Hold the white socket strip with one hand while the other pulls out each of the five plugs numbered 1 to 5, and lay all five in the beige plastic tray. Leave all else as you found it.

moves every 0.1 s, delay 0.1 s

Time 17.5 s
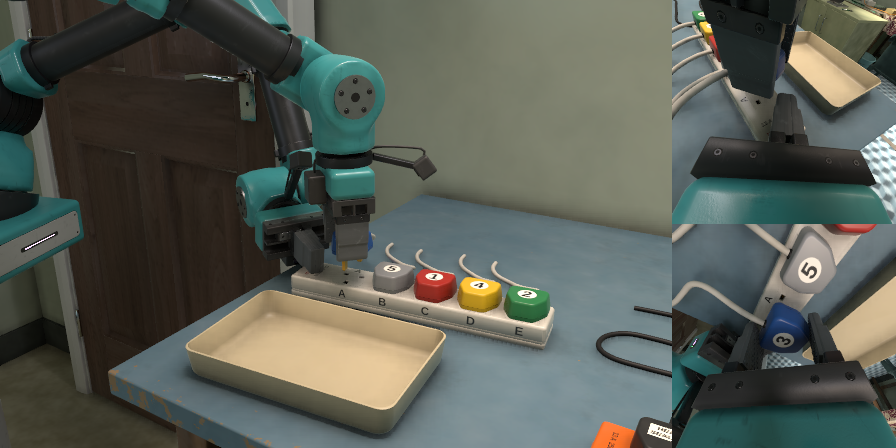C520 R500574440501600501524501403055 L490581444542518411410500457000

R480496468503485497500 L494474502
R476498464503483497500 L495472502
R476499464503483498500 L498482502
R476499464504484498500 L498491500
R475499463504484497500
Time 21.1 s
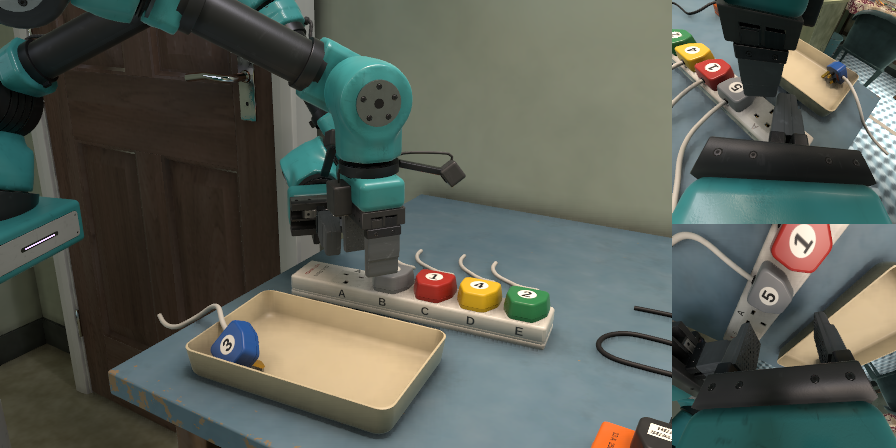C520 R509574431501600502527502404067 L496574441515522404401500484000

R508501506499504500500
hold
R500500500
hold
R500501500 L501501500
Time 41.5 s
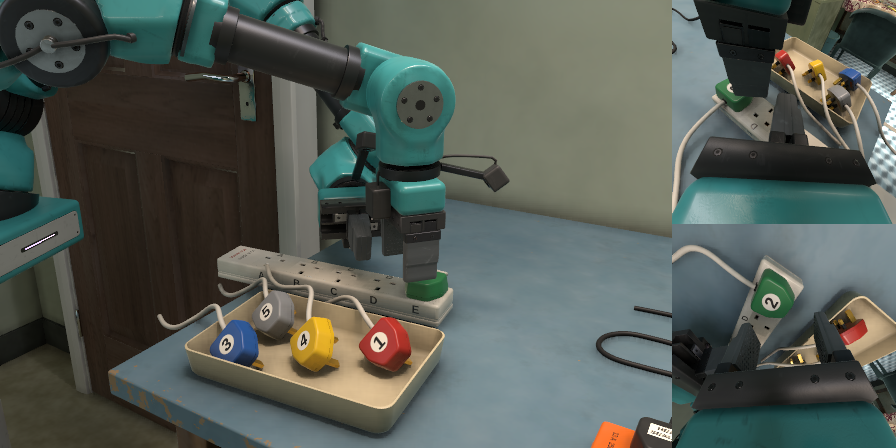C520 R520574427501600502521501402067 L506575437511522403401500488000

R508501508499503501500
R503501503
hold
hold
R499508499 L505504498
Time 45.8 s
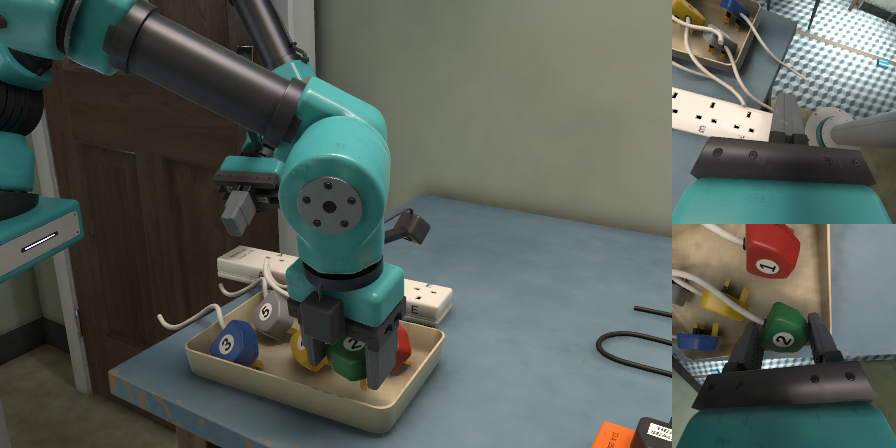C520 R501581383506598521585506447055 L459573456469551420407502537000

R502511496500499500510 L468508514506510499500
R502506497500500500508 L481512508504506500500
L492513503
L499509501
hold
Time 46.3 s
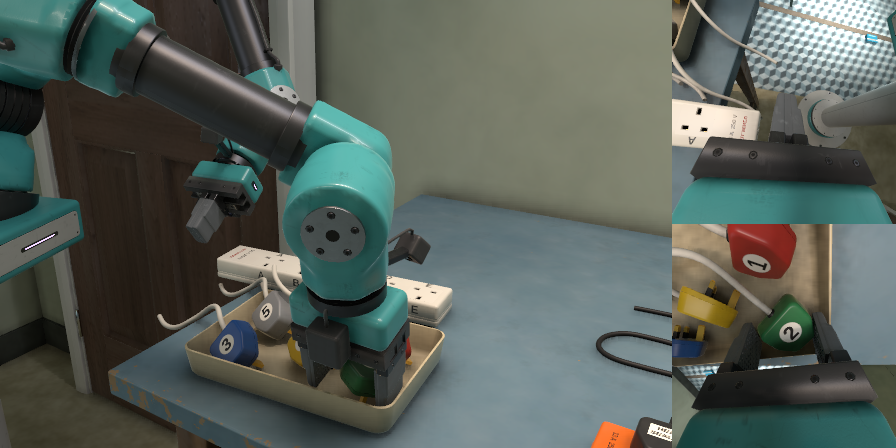C520 R502586381506598521586505449063 L447579461462558428412500547000

hold
hold
hold
hold
R500491500 L501507499
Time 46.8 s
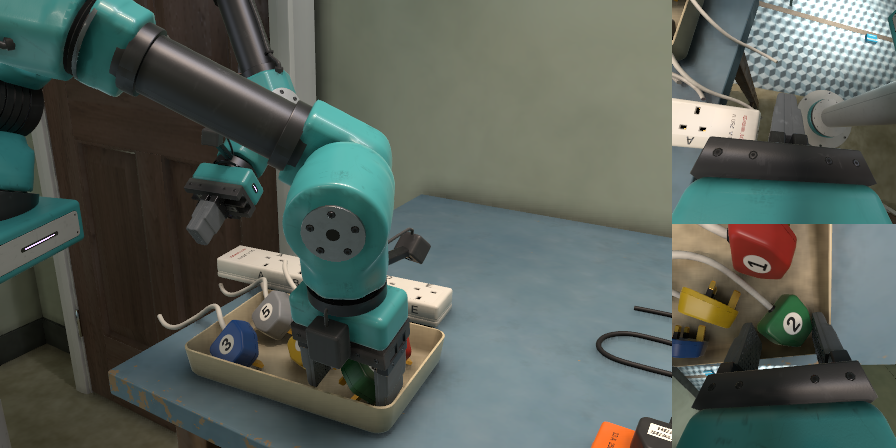C520 R502585382506598521586505449063 L447579461461558428412500547000

R500482500500500500531 L502514499
R498470501 L506518497
R495462501 L510516495
R487460504 L514509493
R478461507 L518503490
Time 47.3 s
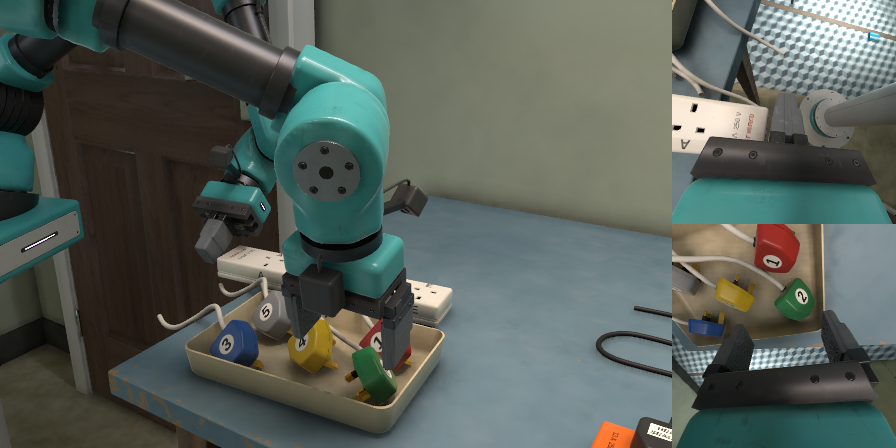C520 R500571382507598521586505449089 L451586459461557428412500547000

R475463508 L524500486500499500500
R477468506 L529500482
R482475505 L533500480500498499500
R488483504 L534500479
R494492502 L534500480500498500500
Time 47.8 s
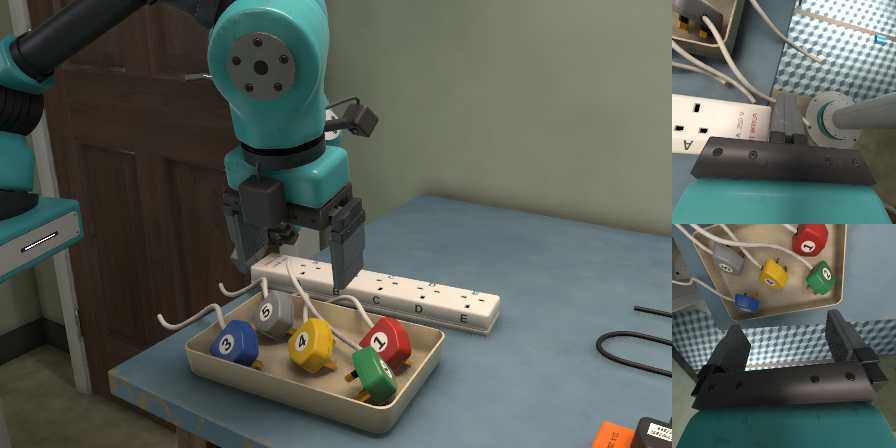C520 R488554386507598521586505449094 L466586450463558427411500545000

L530500483
L523500487
L514499491499499500500
L504492497
L495483502500499500540
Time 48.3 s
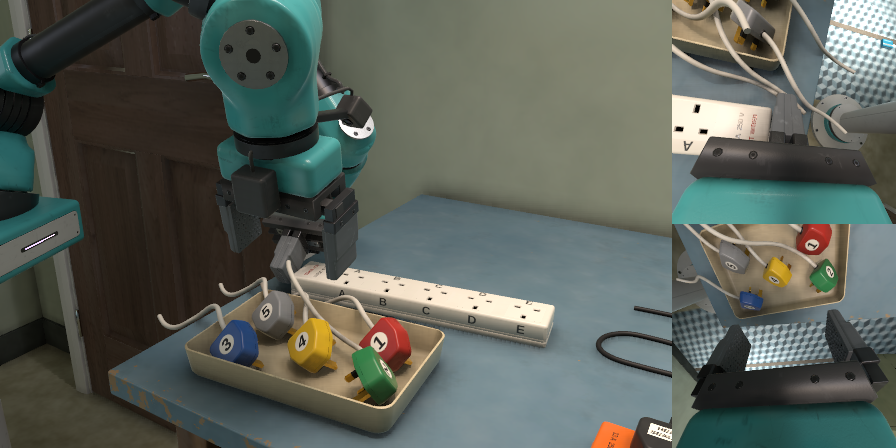C520 R487553386506598521586505449094 L478586443464557426410499544000

L490470505500500499540
L489461506500500499540
L491457506500500500540
L492458504500500501540
L494468502500500501540
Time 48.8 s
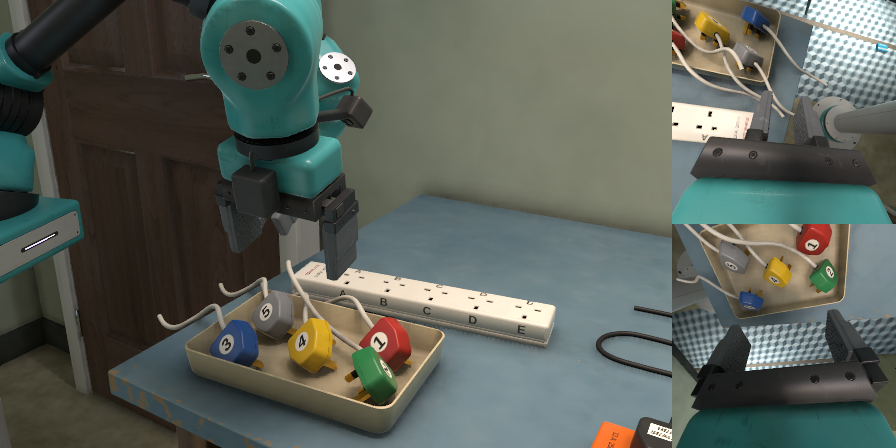C520 R487553386506598521586505449094 L473567446465557426410500543034

L497479502500500500540
L498490501500501500540
L499497500500501500538
L500500500
hold
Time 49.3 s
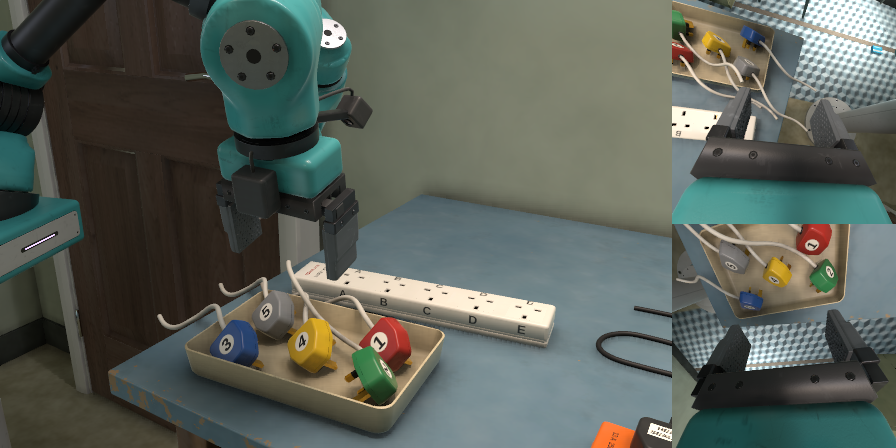C520 R487553386506598521586505449094 L472559446464557426410500544079

hold
hold
hold
hold
hold
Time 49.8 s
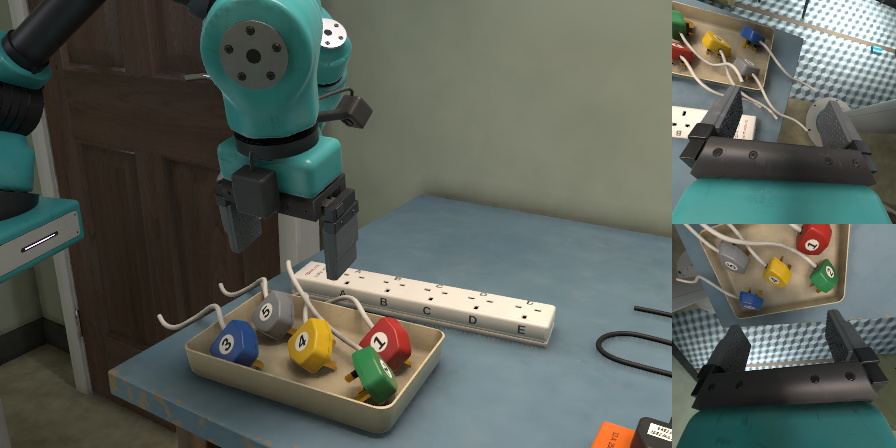C520 R487553386506598521586505449094 L472559446464557426410500544094

hold
hold
hold
hold
hold
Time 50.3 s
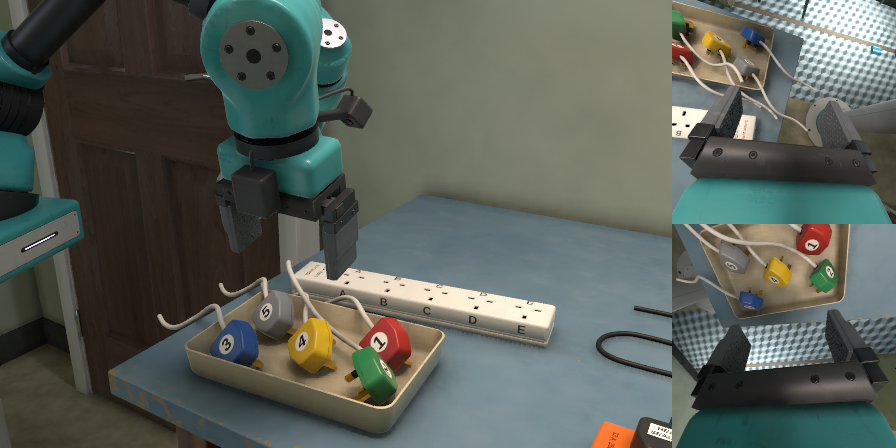C520 R487553386506598521586505449094 L472559446464557426410500544094

done
